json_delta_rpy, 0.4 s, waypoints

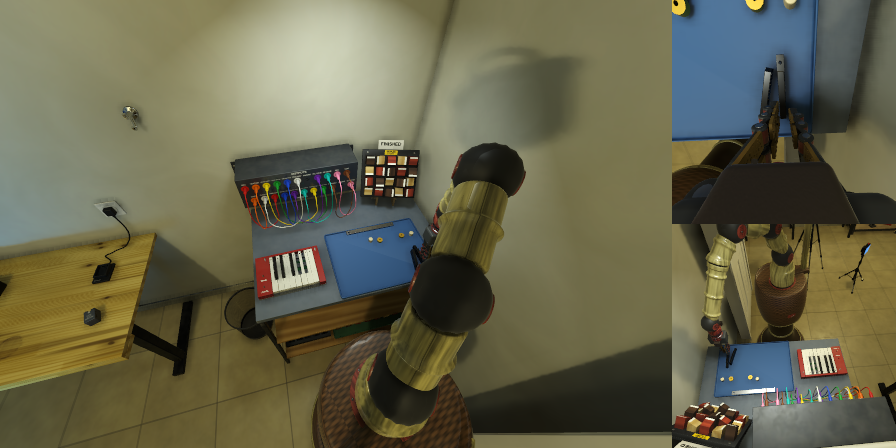R 312 -497 68, 0 0 -100, -33 -94 0, 16. Base. Camera 40 142 964, 54 -35 -76, -55 -84 0

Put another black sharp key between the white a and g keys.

{"arm": {"position": {"x": -0.1, "y": 0.6, "z": -21.5}, "rotation": {"roll": 0.1, "pitch": 0.1, "yaw": 0.5}}}
